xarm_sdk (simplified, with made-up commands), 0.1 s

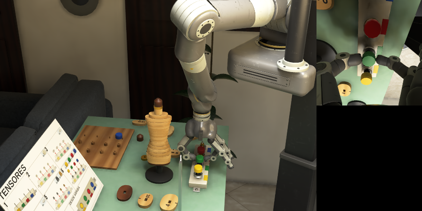R 235 173 55, 0 1 -100, -85 -53 0, 28, tips 0 -27 158, 30 112 167, 0 24 160, -30 111 167. Base. Camera -520 1336 981, 56 -69 -45, -78 -63 -1
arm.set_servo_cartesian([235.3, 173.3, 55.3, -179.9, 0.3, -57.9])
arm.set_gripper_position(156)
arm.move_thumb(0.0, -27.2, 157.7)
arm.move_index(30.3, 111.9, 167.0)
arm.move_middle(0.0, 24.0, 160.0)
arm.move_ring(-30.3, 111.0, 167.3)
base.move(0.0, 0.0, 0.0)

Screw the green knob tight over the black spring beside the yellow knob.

arm.set_servo_cartesian([235.0, 172.7, 55.2, -179.9, 0.3, -74.0])
arm.set_gripper_position(56)
arm.move_thumb(0.0, -19.1, 154.6)
arm.move_index(30.3, 114.7, 165.1)
arm.move_middle(0.0, 12.6, 154.5)
arm.move_ring(-30.3, 113.8, 165.3)
base.move(-0.2, 0.1, 0.0)
